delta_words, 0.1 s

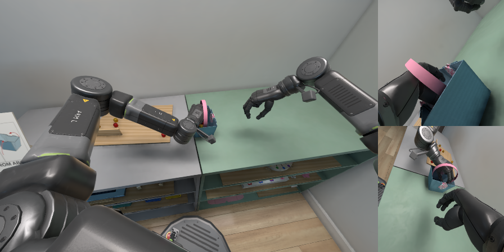R 271 368 403, 0 100 0, -94 0 35, 22, tips 15 28 125, 24 65 125, 6 65 125, -10 40 66, -21 39 60. L 58 440 481, 10 78 61, -46 58 -67, 24, tips 15 -27 125, 24 -66 125, 6 -66 125, -10 -40 66, -21 -39 59. Base. Head 22 44. Camera 509, -1 73 69, 100 2 0

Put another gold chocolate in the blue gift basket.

R right 1 close 1t500500500i500500500m500500500r500500500l499500499 L left 4 up 10 away 2 tipaway 5 ccw 6 tipright 9 close 1t499500500r500500500l500500500 B500500500
